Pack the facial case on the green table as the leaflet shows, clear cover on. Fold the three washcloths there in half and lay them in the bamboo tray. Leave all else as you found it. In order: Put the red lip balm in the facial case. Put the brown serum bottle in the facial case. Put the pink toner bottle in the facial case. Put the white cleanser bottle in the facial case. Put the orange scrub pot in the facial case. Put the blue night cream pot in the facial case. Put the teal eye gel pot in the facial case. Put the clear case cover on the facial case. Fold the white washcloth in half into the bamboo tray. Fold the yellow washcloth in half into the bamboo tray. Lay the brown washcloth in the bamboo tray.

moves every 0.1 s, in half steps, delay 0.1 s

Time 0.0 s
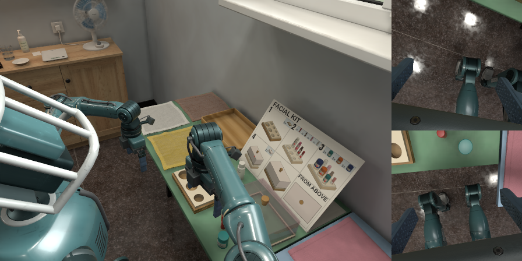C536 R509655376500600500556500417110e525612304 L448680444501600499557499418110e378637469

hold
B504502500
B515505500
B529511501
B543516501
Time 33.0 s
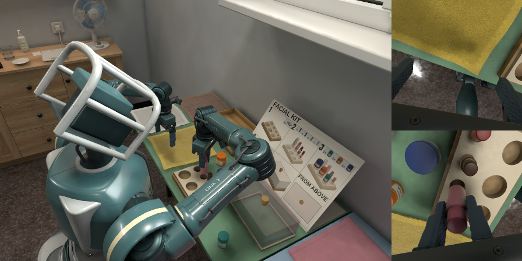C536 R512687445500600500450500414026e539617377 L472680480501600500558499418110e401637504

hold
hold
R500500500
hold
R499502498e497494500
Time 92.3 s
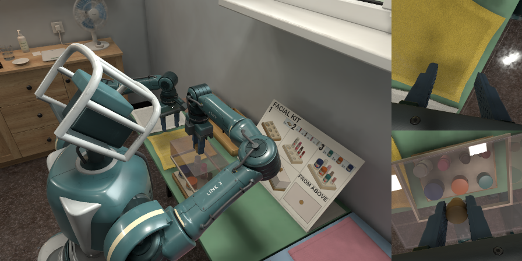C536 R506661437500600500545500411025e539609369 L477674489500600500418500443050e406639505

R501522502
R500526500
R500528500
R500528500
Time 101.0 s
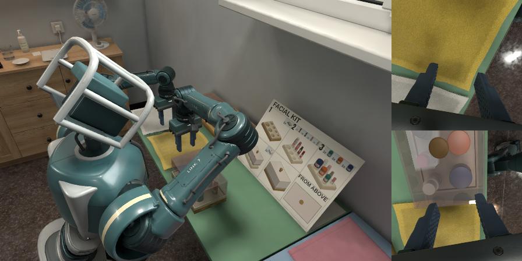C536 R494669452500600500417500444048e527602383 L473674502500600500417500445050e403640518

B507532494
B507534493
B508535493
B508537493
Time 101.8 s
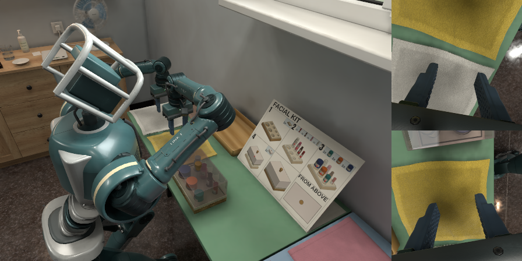C536 R486669477500600500415500447048e516602407 L467674529500600500415500448050e398640546

R500500500 B509542492
B509542492
B509541492
B509541492
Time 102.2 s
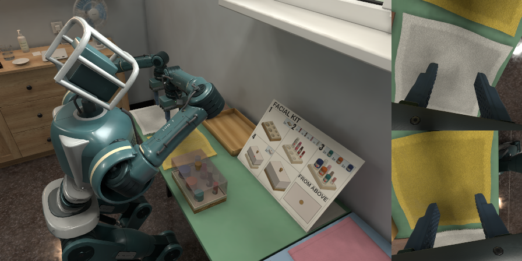C536 R482669493500600500414500449048e510602422 L463674544500600500413500450050e395640564

B509540492
B508540493
B508538493
B508537493
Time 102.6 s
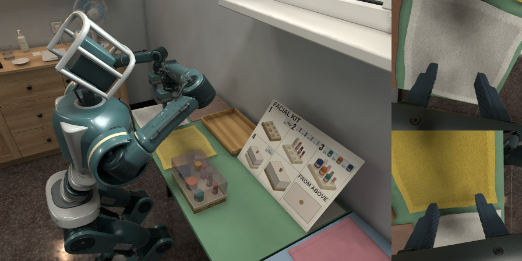C536 R478669507500600500413500451048e504602436 L461674559500600500412500452050e393640580

B508535493
B508534494
B507532494
B506530494
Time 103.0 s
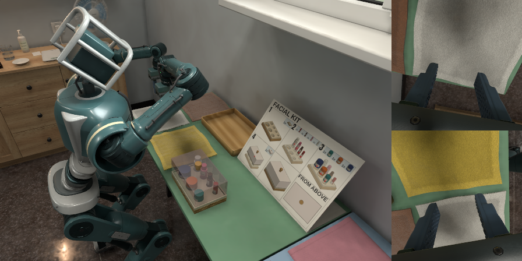C536 R475669520500600500412500453048e500602449 L459674573500600500411500454050e391640595

B506528494
B506525495
B505522496
B504520497
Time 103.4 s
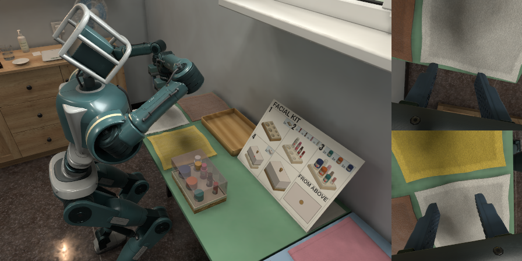C536 R473669531500600500411500454048e496602459 L457674583500600500411500455050e390640607

B503517497
B503514497
B502511498
B502508499
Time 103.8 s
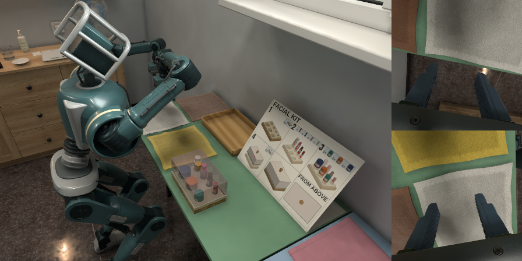C536 R471669536500600500411500455048e494602465 L456674589500600500410500456050e389640614

B501505499
hold
hold
R496510501 L492508494
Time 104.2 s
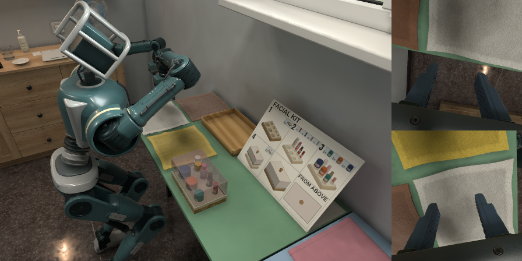C536 R471669538500600500411500455048e494602467 L456674591500600500410500456050e389640617

R494524502 L484516488
R491540505 L473528481
R488550508 L466538476
R487560509 L465546475
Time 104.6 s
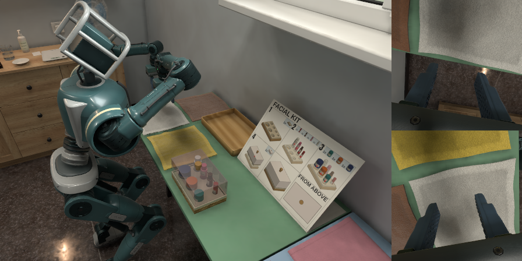C536 R470675539500600500411500455048e494604469 L452679588500600500410500456050e386641617

R488564508 L466550476
R491566505 L472554480
R493566504500500500503 L478556484499498498500
R495566504 L486558491
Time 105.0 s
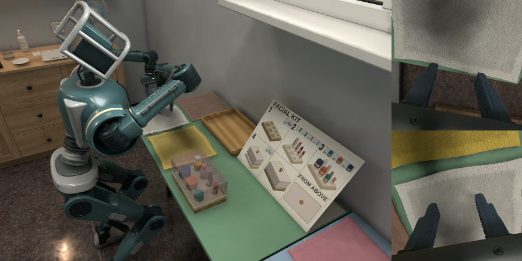C536 R467688540500600500411500455048e495609473 L446689583500600500410500456050e380644617

R497566503 L492558494
R498564501 L497558497
R500558500e499522517 L499554498
R500544500 L500544500
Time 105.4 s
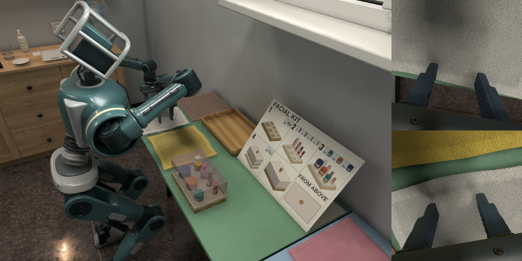C536 R466702540500600500411500455051e495616478 L444702582500600500411500455050e378647617

R500530500 L500530500
R500516500 L500516500
hold
hold
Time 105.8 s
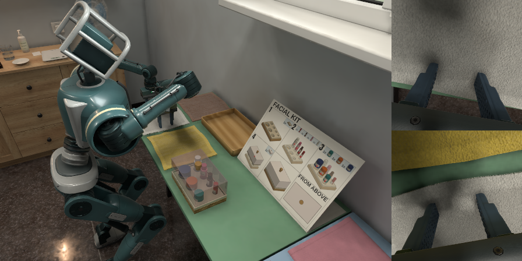C536 R466708541500600500411500455051e495619480 L444707582500600500411500455050e378649616

hold
R500500500 L500500500
R500502500 L500502500
R500506500 L500506500
R500508500 L500506500
R500506500 L500506500
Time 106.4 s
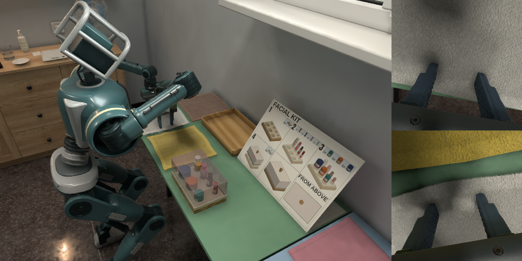C536 R466708540500600500411500455051e495619480 L444708582500600500411500455050e377650616

R500506500500500500497 L500506500
R500506500 L500508500
R500506500 L500506500
R500506500500500500495 L500506500498500501493
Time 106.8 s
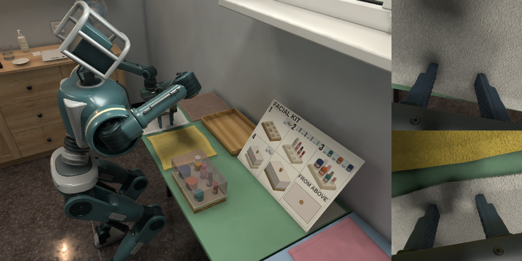C536 R466709540500600500411500455049e495619480 L444708582501600500411501455050e377650616

hold
hold
hold
R502506499498500501494 L499504498500500500495
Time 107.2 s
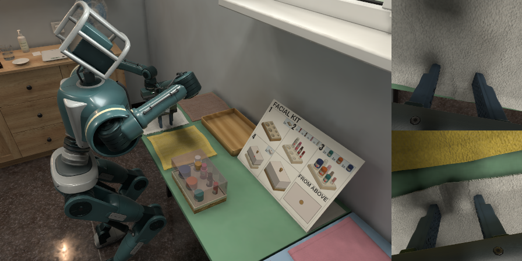C536 R466709541500600501411500455045e495619480 L444708582500600500411500455044e378650616

hold
L500506500
hold
R500506500500500500494 L500506500500500500494
hold
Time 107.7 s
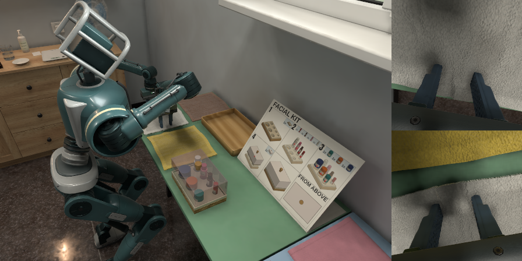C536 R466709541500600500411500455039e495620480 L444708582500600500411500455039e378650616

hold
hold
R500506500500500500495 L500506500498500501495
hold
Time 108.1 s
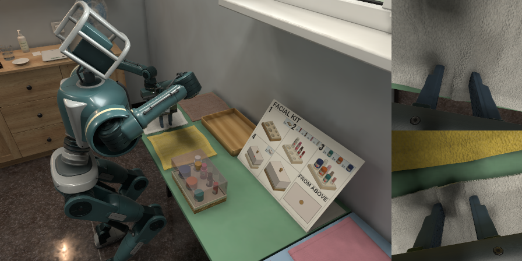C536 R466709541500600501411500455030e495620480 L444708582501600500411501455030e378650616

hold
hold
R502506499498500501494 L500504500500500500493
hold
L500506500
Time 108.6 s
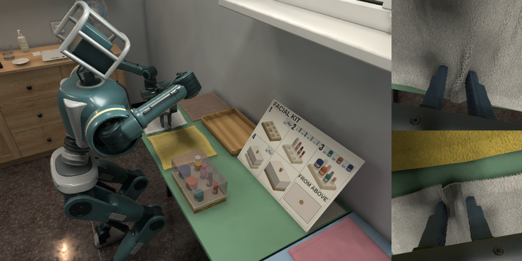C536 R466709541500600501411500455024e495620480 L444708582500600500411500455023e378650616

R500500500 L500500500
hold
hold
L500502500500500500503
hold
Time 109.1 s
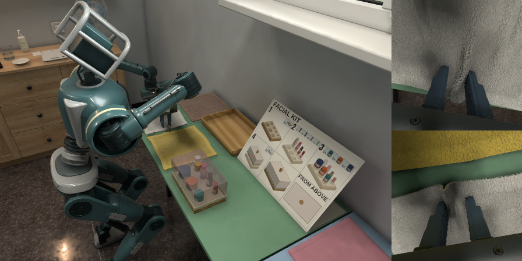C536 R467709541500600500411500455024e495620480 L444708582500600500411500455023e378650616

R500502500500500500497
R500504500500500500509 L500504500500500500497
hold
R500504500
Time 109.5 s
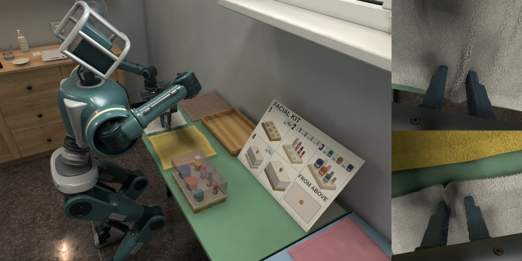C536 R467709541500600500411500455023e495620480 L444708582500600500411500455023e378650616

L500504500
R500506500 L500506500
R500506500500500500494 L500506500500500500493
R500504500
hold
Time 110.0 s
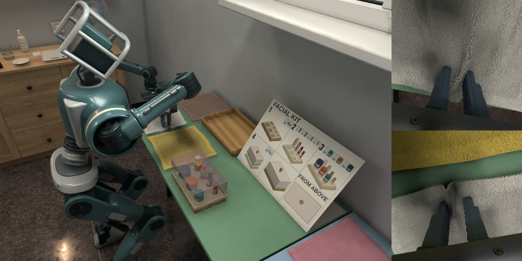C536 R467709541500600501411500455017e495620480 L444708582500600500411500455017e378650616

hold
R500506500500500500494 L501504502500500500495
hold
R500506500498500501495 L501506502500500500495
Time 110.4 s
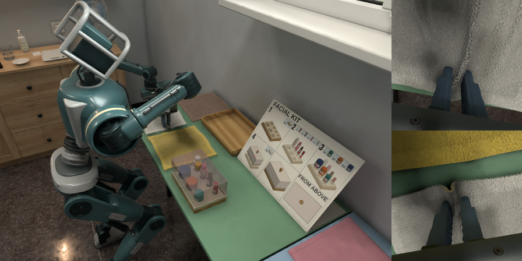C536 R467709541500600501411500455013e495620480 L444708582500600500411500455013e378650616

R500504500
R499506498500500500497 L501504502500500500497
R499506498500500500500
R500506500
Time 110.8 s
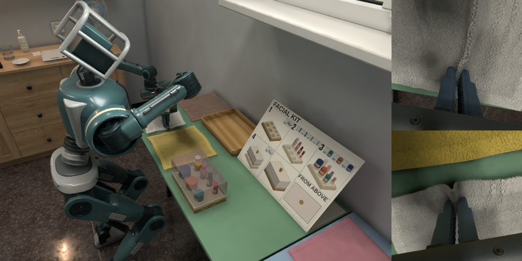C536 R466709541500600501411500455006e495620480 L444708582500600500411500455005e378650616

hold
hold
R500504500500500500490 L503504503500500500490
hold
hold
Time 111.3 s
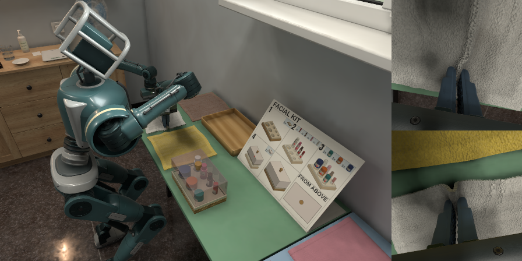C536 R466709541500600501411500455005e495619480 L444708582500600500411500455004e378650616

hold
R503506500
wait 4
R503498500 L501500504
R503492500 L502492506502498499500
R500482500497500500500 L502484506
